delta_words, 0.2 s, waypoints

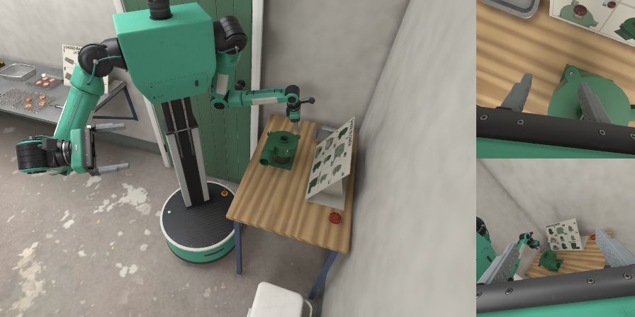R -326 504 544, 95 11 29, 22 40 -89, 110. L 305 946 1176, 26 96 7, -17 12 -98, 66. Base. Camera 1151, -1 72 70, 100 2 0

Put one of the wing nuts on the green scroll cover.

R left 1 L right 41 down 17 away 37 tipaway 3 cw 1 tipright 10 B500500500
